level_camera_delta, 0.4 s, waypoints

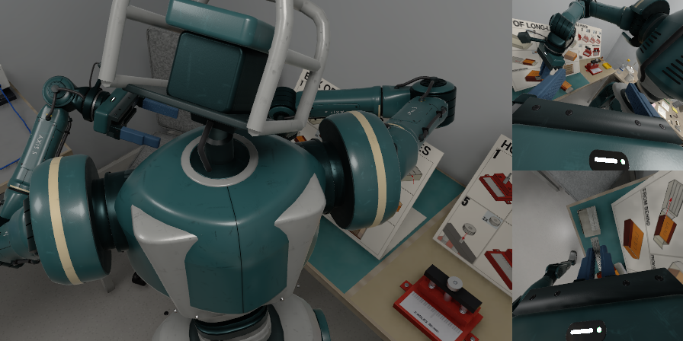R 28 927 906, -14 97 20, 79 -1 61, 12. L -182 705 775, 95 21 -22, -17 -23 -96, 110. Base. Camera 1076, 0 73 68, 100 0 0

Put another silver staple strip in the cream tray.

R465604500495498496495 L500500500 B500500500
